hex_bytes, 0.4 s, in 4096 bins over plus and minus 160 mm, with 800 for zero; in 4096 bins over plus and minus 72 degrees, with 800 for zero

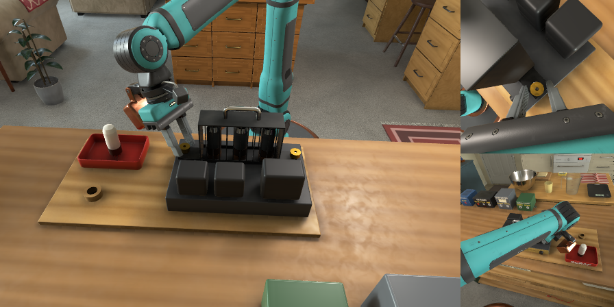R -98 467 534, 32 92 -21, -54 0 -84, 35. Base. Camera 547, 1 68 74, 100 -2 0

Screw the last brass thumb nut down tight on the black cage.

808827803A17802305AF1800800800
